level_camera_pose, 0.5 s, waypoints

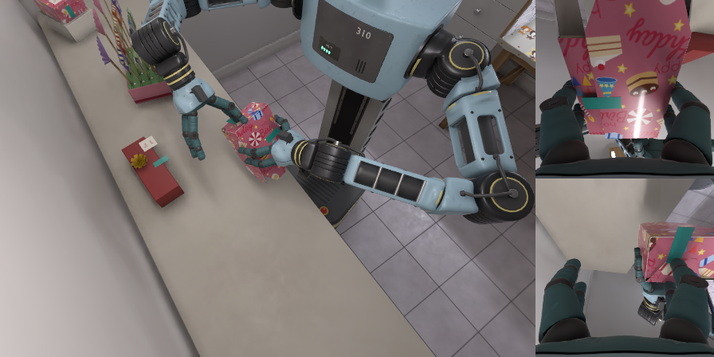R -124 561 380, 43 79 -43, 68 3 74, 112, tips 19 -66 131, 19 68 130, -19 66 131, -19 -66 131. L -26 628 409, -64 50 58, -67 1 -75, 112, tips 19 61 131, 19 -67 130, -19 -66 131, -19 61 131. Base. Camera 1680, -2 90 43, 100 2 0
R469640345543579457568503574112t500500500i500500500m500500500r500500500 L494657352436550558433501425112t500500500i500500500m500500500r500500500 B500500500

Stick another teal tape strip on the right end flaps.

R471640346543579456568504573112t500499500i500497501m500500501 L493657352436550558433500426096t499476504i499535506m499538505r499468503
